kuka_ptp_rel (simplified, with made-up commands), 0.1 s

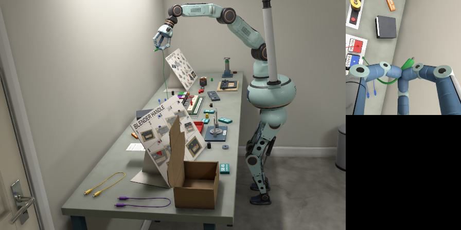R joints -33 35 47 6 59 40, 608 423 1281, 41 43 -81, 91 -25 33, 2, tips 0 -12 132, 5 3 130, -9 5 133. Torso joints 306. Base. Camera 45 2482 1629, 22 -91 -34, -97 -21 -9

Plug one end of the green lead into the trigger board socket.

PTP_REL {A1 -0.07, A2 -0.07, A3 0.03, A4 -0.06, A5 0.02, A6 0.08}
GRIP(0.0)
